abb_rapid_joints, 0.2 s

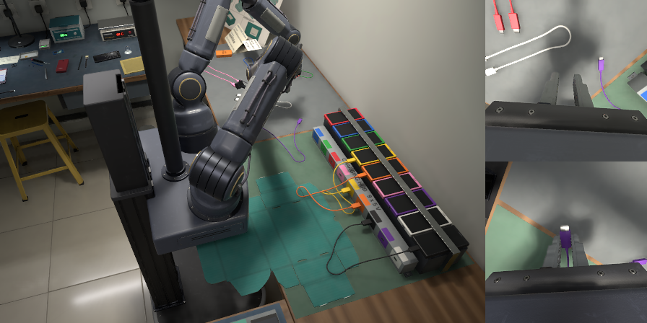R joints -45 72 19 82 -39 52 -46, 312 225 62, 0 0 -100, 76 65 0, 15. L joints 4 32 -15 99 -16 45 28, 459 337 121, 0 0 -100, 55 -83 0, 22. Torso joints 553. Base. Camera -52 -841 998, 19 68 -71, 96 -29 -2
T_ROB_R: MoveAbsJ [-45.3,72.3,18.6,81.6,-38.7,51.6,-45.9], vmax, fine, tool0;
T_ROB_R: g_MoveTo 14.7;
T_ROB_L: MoveAbsJ [4.4,32.3,-15.2,99.1,-16.0,44.8,27.7], vmax, fine, tool0;
T_ROB_L: g_MoveTo 21.8;
Set_torso [552.7];
Set_base [0.0,0.0,0.0];

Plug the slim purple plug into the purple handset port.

T_ROB_R: MoveAbsJ [-36.8,68.1,20.5,86.5,-42.8,51.9,-62.4], vmax, fine, tool0;
T_ROB_R: g_MoveTo 0.0;
T_ROB_L: MoveAbsJ [1.3,40.2,-12.9,92.9,-16.3,44.9,34.0], vmax, fine, tool0;
Set_base [0.1,0.0,0.0];
